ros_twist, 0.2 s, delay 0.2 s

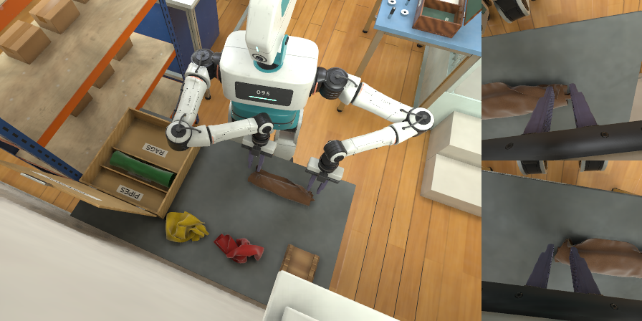R 300 6 851, 26 -5 -96, 19 98 0, 30. L 350 266 851, 21 -4 -98, 19 98 0, 30. Base. Camera 771 64 1983, -39 -10 -91, -20 98 -2

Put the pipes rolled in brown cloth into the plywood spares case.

right_twist: {linear: {x: 0.017, y: 0.002, z: 0.015}, angular: {x: 0.09, y: 0.07, z: -0.65}}
right_gripper: {position: 0.037}
left_twist: {linear: {x: 0.015, y: -0.002, z: 0.016}, angular: {x: -0.14, y: 0.18, z: 0.66}}
left_gripper: {position: 0.038}
cmd_vel: {linear: {x: 0.000, y: 0.000}, angular: {z: 0.00}}
